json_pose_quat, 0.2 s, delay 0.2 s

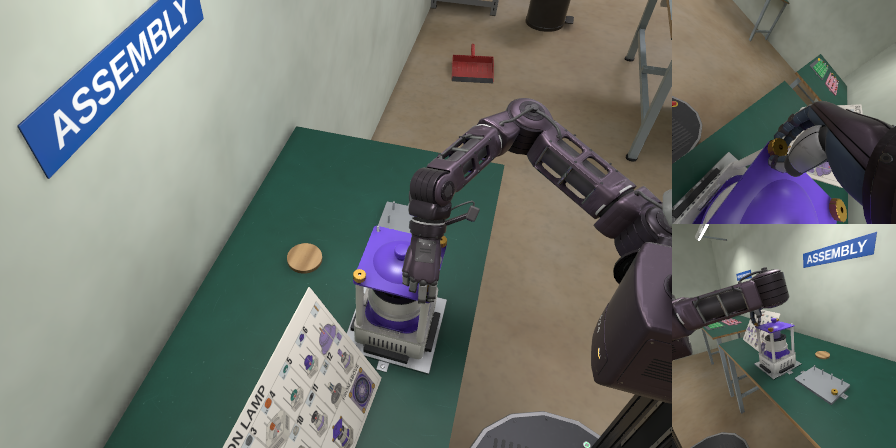R 432 -9 256, 0 -1 -100, -13 99 -1, 19, tips 12 21 104, 20 52 105, 5 52 105, -8 34 53, -18 33 48. Base. Camera 370 609 1124, 24 -62 -74, -95 -32 -3
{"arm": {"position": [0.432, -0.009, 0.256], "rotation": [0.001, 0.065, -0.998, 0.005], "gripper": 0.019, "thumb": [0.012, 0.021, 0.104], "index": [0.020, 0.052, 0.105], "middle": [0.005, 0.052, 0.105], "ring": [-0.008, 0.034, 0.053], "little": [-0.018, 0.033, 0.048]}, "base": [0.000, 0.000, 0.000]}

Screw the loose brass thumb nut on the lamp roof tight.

{"arm": {"position": [0.432, -0.008, 0.256], "rotation": [0.001, -0.313, -0.950, 0.003], "gripper": 0.003, "thumb": [0.014, 0.035, 0.100], "index": [0.018, 0.042, 0.102], "middle": [0.005, 0.043, 0.102], "ring": [-0.008, 0.033, 0.051], "little": [-0.017, 0.033, 0.046]}}
